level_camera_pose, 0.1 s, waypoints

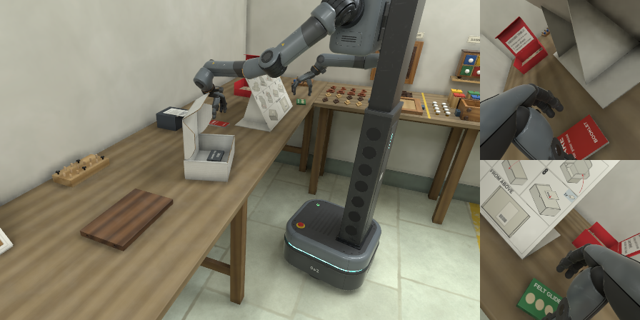R 385 552 1904, -3 100 -1, -99 -2 16, 73, tips 17 2 124, 28 91 125, 6 92 125, -17 91 121. L -97 552 1528, 2 100 1, -41 2 -91, 77, tips 17 0 124, 28 -93 125, 6 -94 125, -17 -94 121. Base. Camera 1395, 1 47 88, 100 -2 0
R596638726497600499401498516073t500500500i500500500m500500500r500500500 L476638632502600501459502409077t500500500i500500500m500500500r500500500 B500500500

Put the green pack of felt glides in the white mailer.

R597642726497600499401497516073 L476642632502600501460502408077
